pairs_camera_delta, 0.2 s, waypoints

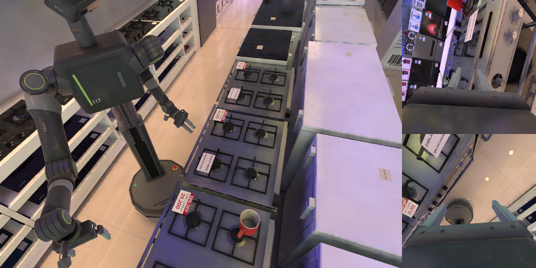R -382 381 716, 8 66 75, -90 37 -22, 110. L -54 -29 1251, 72 67 -17, -39 60 70, 34. Camera 953, -8 -66 -75

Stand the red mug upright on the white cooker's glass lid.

R: position x=+0 y=+0 z=+0 | L: position x=-2 y=+6 z=-32 rotation rx=-1.6 ry=-4.8 rz=+7.8
